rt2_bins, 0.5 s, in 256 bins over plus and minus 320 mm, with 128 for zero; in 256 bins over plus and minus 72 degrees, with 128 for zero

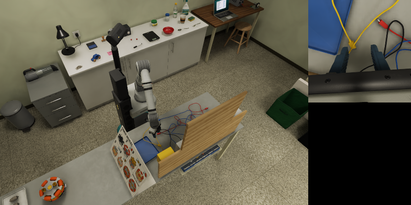R -73 -464 123, 5 -10 -99, 87 50 -1, 43. Base. Camera -477 -1093 1481, 33 53 -78, 85 -53 -1

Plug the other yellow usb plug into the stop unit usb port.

0 122 112 96 129 128 194 181 128 128 128
